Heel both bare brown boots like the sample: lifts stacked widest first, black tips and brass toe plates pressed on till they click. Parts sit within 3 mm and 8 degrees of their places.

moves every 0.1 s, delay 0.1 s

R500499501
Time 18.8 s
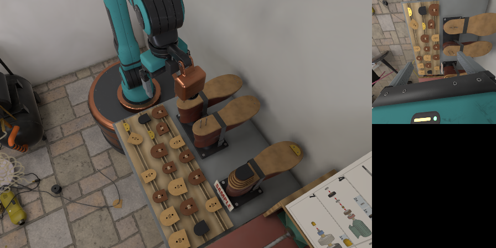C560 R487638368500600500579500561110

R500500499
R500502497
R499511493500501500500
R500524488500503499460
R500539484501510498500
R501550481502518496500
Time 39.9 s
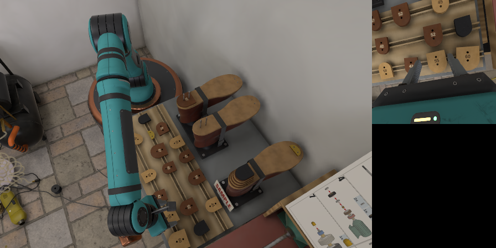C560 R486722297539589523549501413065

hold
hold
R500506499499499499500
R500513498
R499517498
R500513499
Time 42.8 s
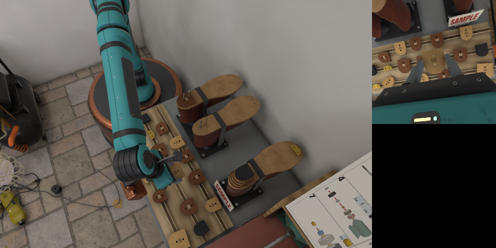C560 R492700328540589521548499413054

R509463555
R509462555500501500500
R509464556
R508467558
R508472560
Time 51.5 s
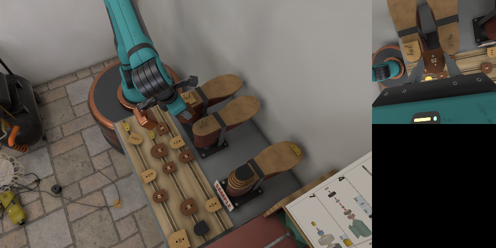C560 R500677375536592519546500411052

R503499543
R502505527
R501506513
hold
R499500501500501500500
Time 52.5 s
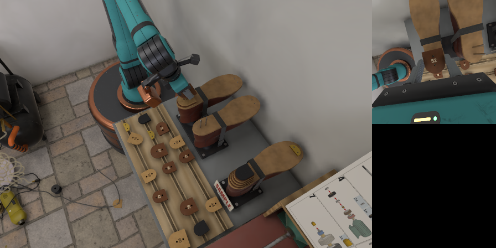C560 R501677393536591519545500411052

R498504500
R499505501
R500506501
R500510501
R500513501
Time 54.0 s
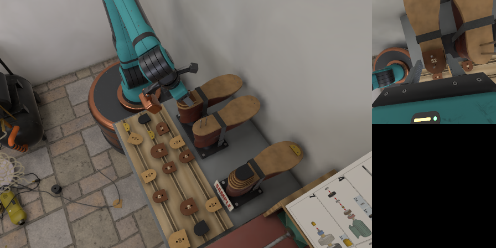C560 R501686393536591518546499411060

hold
R497493499
R492486497500499500500
R482474493498495501500
R472466489496489502500
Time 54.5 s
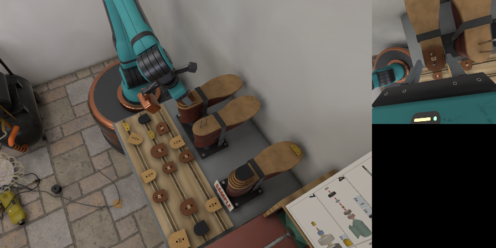C560 R499684392536591519546500411060

R463465485492480503500
R458469483489470504500
R456479483488463505500
R457488484489460506500
R459497485490459507500
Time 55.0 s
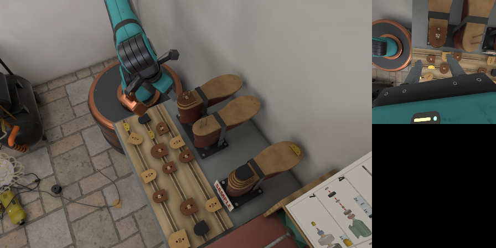C560 R483671385525595517576492436060

R461503486492459507500
R462510487493459507500
R464516488495459507500
R467522489496458507500
R470526490498458508500
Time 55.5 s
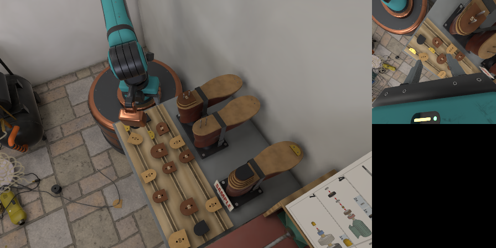C560 R466675378505599516600496493060

R474529492500458508500
R478531493502459508500
R481534495503459507500
R484535495504459508500
R485536497506459508500
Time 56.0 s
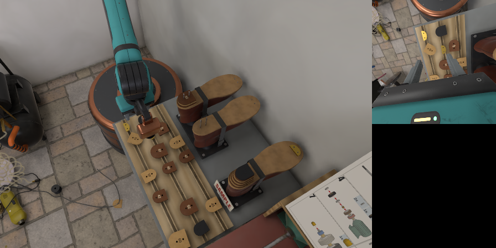C560 R456689375484598514584506553060

R487537497508460508500
R487541497510461508500
R488546497511462508500
R489551497509470507500
R490552498507479505500
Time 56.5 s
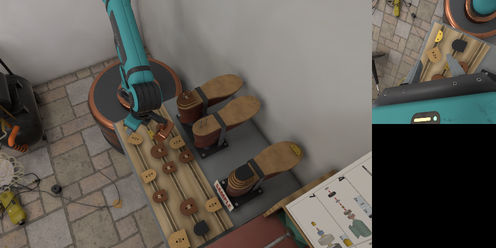C560 R450707373465593512538503592060

R493542499503489502500
R496529500
R499514500500499500500
hold
hold
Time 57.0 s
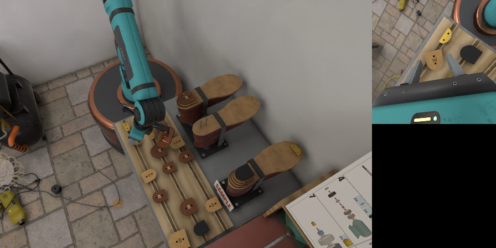C560 R448722372460591510525500597060

hold
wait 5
R501494502
R501487502
R500476500498500500500
R496471498496499499500
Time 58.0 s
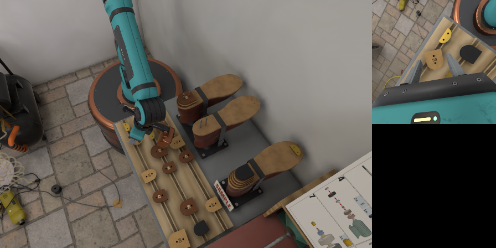C560 R448721372460591511525500597060

R488476495494499499500
R482488493492498499500
R484506494491498499500
R492520497490498499500
R506530503491498499500
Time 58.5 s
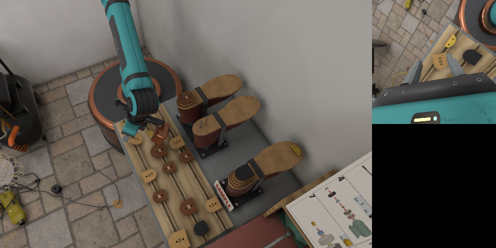C560 R444714370462592502523508597060

R517532507492499499500
R519527508495499499500
R514520506
R507514503
R502511501
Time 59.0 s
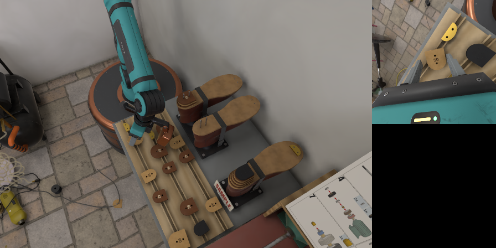C560 R448726371463592492522517596060

R500507501
hold
hold
R500500501500500500478
hold
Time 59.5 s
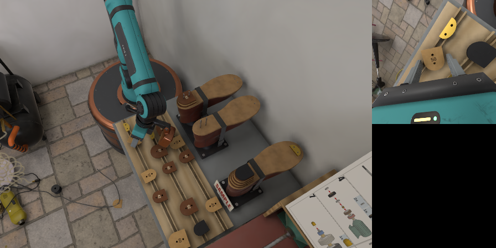C560 R449729371463593492522517596060

hold
hold
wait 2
R499493501500500500508
R499485500
R498470500499502499500
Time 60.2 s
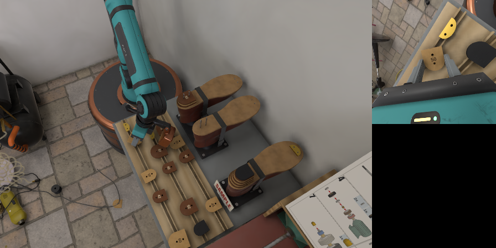C560 R449728371463592492522517596049

R498456500497506498500
R498444500495514496500
R499438500494521494500
R501438499492529492500
R502441500491534490500
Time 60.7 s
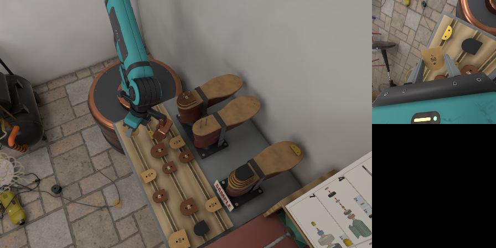C560 R449708371467594493540521589049

R503445501491537490500
R504448502492538490500
R507450503493539490500
R509451504494539490500
R512452506495539490500
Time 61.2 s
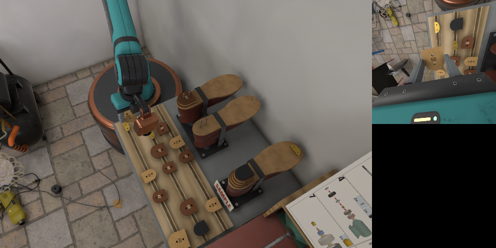C560 R451685371479598496584520550049

R516453508497539491500
R522456510498540491500
R528460512499540491500
R534466515499540491500
R539472518500540492500
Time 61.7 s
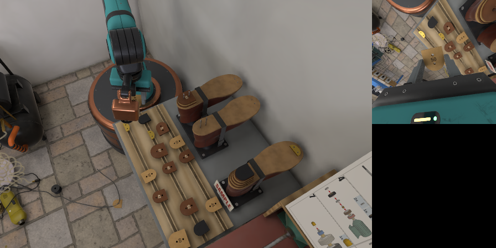C560 R460666375492600501599508492049

R543479520501540492500
R545485521503540492500
R548494521504539492500
R550502522505539492500
R551516523505536493500
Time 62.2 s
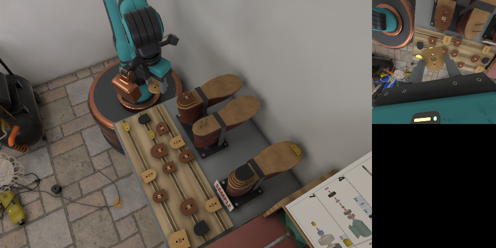C560 R479659383505600504577499437049

R550527523505531494500
R543537520504523496500
R534541515503514497500
R521536510502507498500
R510526505
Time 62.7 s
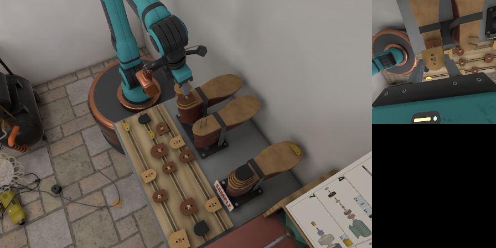C560 R498672391513599507548500412049

R503514502
hold
R500501501
hold
hold
R500501500499500500490
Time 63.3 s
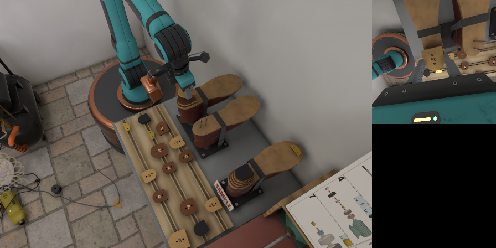C560 R500677392514599507547500412049

R500502500
R500504500
R500504501
R500505501
R499507501
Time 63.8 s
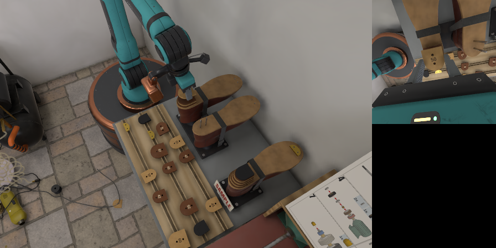C560 R500679392514599506547499412049

R499513501
R499517501
R500516501
R500510501500500500510
R500504501500500500509
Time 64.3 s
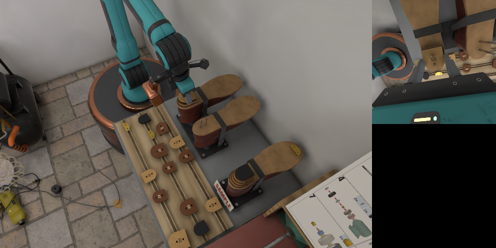C560 R500685392514599507547499412049

hold
hold
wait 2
R497493499
R492487497
R480484493
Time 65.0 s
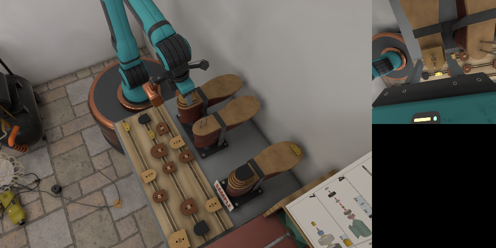C560 R499685392514599507547499412058

R467488489501500499507
R460503487502500497500
R460520487502500496500
R466540491503500495500
R473553494503500494500
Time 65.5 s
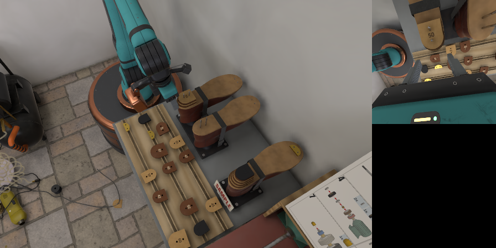C560 R486686387518598509547500412065

R480561496504500494500
R485563497503500494500
R489561498502500495500
R491556499501501497500
R493543500
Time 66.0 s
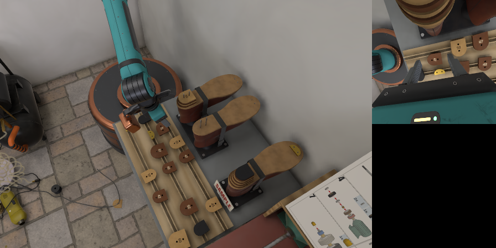C560 R478712385527595514547500412065

R496529501500500500500
R498514501
hold
hold
R500499501
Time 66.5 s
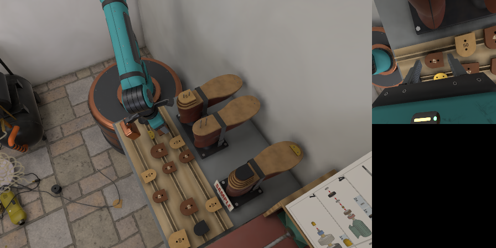C560 R477723385527595514547500412065

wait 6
R499493500
R498485499500501500500
R499469497500504500500
R499456496500510501487
R498446494500520501500
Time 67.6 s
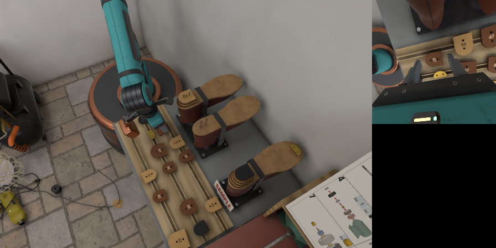C560 R476718384527595514546500411065

R494443492501530501500
R487447490501537501500
R478455489501540500500
R468471488501541499500
R462488488501541497500
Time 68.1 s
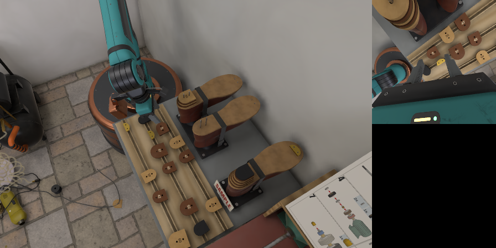C560 R472696380529596503504501400052

R463510490502541496500
R469526494502541494500
R484538500502540493500
R500543505502540492500
R518543511502539491500
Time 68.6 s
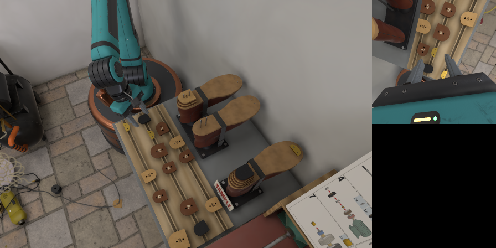C560 R459700376532594486445507417052

R529541514502537491500
R536538517502529492500
R537535516501519494500
R529528513501510496500
R518521508
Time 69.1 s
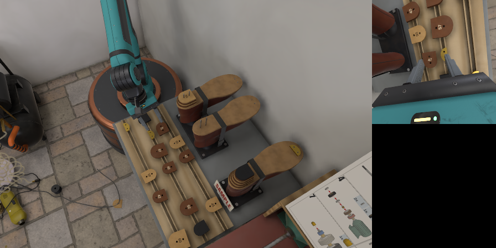C560 R470718381533590472413518454052

R508511505500500499500
hold
R501500502
hold
hold
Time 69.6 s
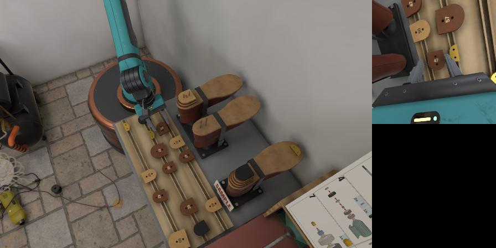C560 R475724383534590471412519457052

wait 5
R499506500
R499512500
R499515500
R499513501
hold
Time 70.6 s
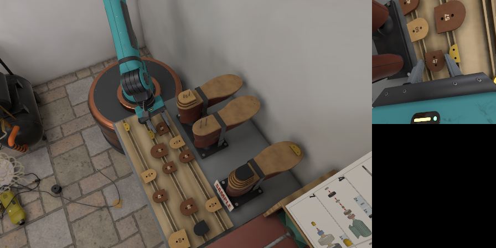C560 R475727383534590472412519456052

R500503501
hold
R500500501500500500483
hold
hold
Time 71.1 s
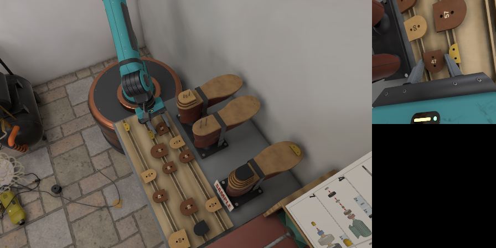C560 R475729383534590471412519456051

hold
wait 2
R500493500500500500508
R500485500500499501500
R499469500500496501500
R499455501499490503500
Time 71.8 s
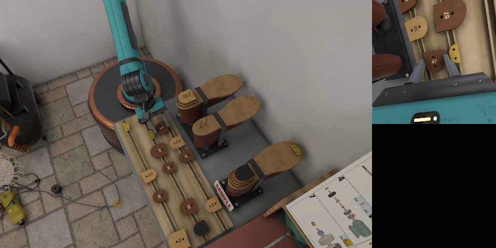C560 R475727383534590471412519456047

R499445502499480505500
R500441502498470507500
R501443502498463507500
R502446503498460506500
R504448504498459505500
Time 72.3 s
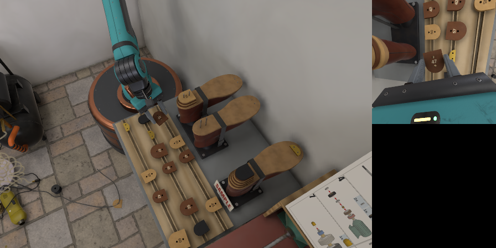C560 R475706384534592481429512430047

R505449504498458503500
R509449505498458502500
R512451506498458500500
R520454508497458498500
R526458510497459497500
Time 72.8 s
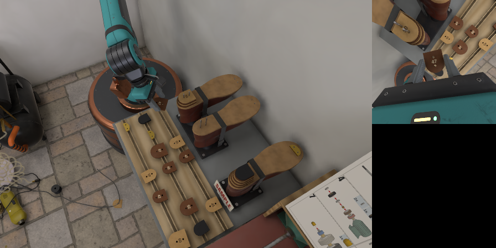C560 R478684385535594500483506402047

R535466512497461495500
R542477514498466495500
R546493514499474495500
R544507513500482496500
R532516509500490497500
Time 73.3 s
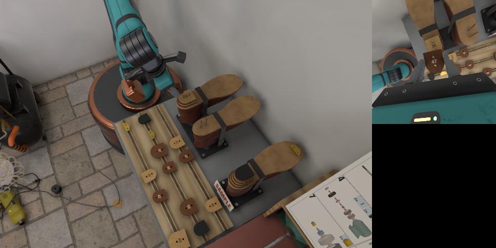C560 R493671390536592516538501407047

R518517506
R506512503
hold
hold
hold
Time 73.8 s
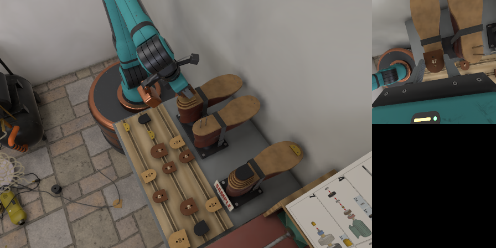C560 R501676393537591519546500411047

R500501501500501501490
R500502501
R500503501
R499504501
R499505501
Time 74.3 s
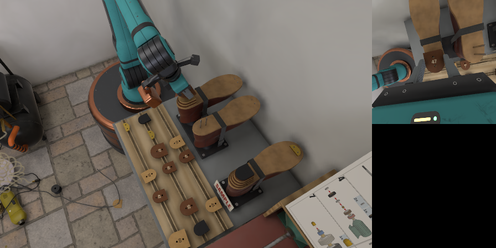C560 R501678393536591519545501411046

R499507501
R500510501
R500513501
R500511501
R499507501500500500510
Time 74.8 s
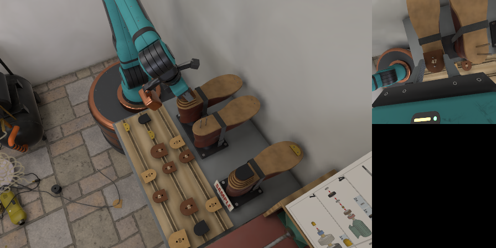C560 R501682393536591519545501411046

R499503501500500500509
hold
hold
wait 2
R497493498
R494486494499499500500
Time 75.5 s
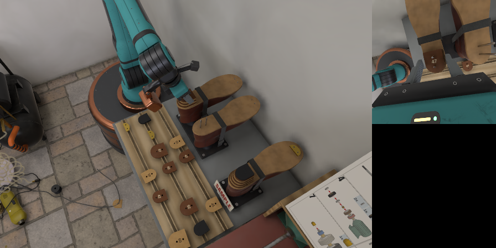C560 R501683393536591519545501411055

R486475485497495500500
R480467476494489500500
R475464468490480501500
R474467463486471501500
R475476463484464502500
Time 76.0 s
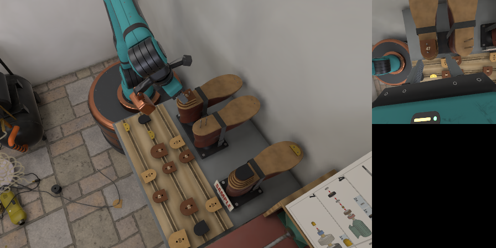C560 R494672383533593517559494419055

R478484465484461503500
R480491468484460504500
R482496468485460504500
R482500469486460505500
R482504469487459505500
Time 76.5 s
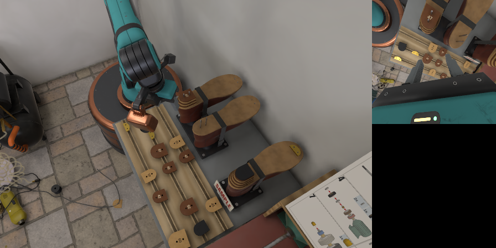C560 R485667368521597510594484469055

R483508470488459506500
R483510471490459507500
R484514472491459508500
R484516473492459508500
R486520475493459508500
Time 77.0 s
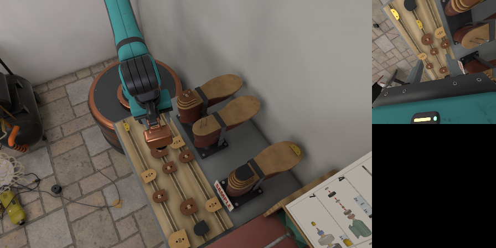C560 R478671354507600503594493532055

R487523477494459509500
R488525480495459509500
R489526482496459510500
R489528484497459511500
R490529485498459512500
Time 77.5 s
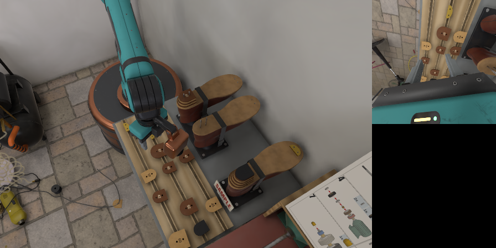C560 R472682345494600495557508582055

R491529487500459512500
R492530488501459513500
R493531488502459513500
R493534489503460514500
R492539488504461514500
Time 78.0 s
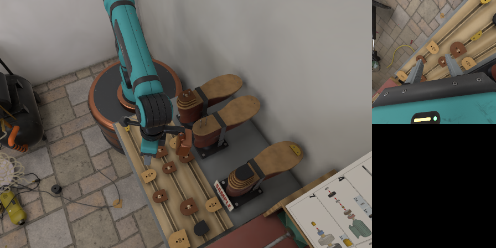C560 R468696338480597487496512599055

R492546488505463514500
R492551488504470512500
R494552489503478509500
R495542493502488505500
R497529496
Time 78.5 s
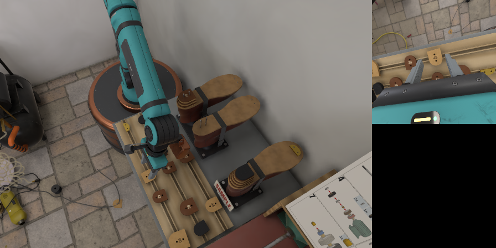C560 R465717333470594482450501587055

R499514499
R500505501
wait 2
R500499501
R500500501
R500506502
